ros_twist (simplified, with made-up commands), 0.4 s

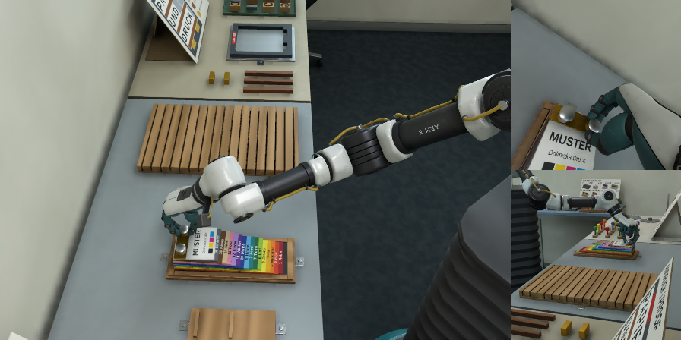R 456 -599 883, 1 0 -100, 66 -75 0, 15, tips 15 30 124, 24 59 125, 6 63 125, -10 43 56, -22 42 51. Base. Camera 747 57 1853, -41 -54 -74, -79 61 0

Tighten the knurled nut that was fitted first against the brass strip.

twist: {linear: {x: 0.001, y: 0.001, z: -0.001}, angular: {x: 0.00, y: 0.00, z: 0.04}}
gripper: {position: 0.014}
thumb: {thumb_x: -0.018, thumb_y: -0.060, thumb_z: 0.021}
index: {index_x: 0.006, index_y: 0.028, index_z: 0.010}
middle: {middle_x: 0.002, middle_y: 0.031, middle_z: 0.013}
ring: {ring_x: 0.000, ring_y: 0.000, ring_z: 0.000}
little: {little_x: 0.000, little_y: 0.000, little_z: 0.000}
cmd_vel: {linear: {x: 0.000, y: 0.000}, angular: {z: 0.000}}
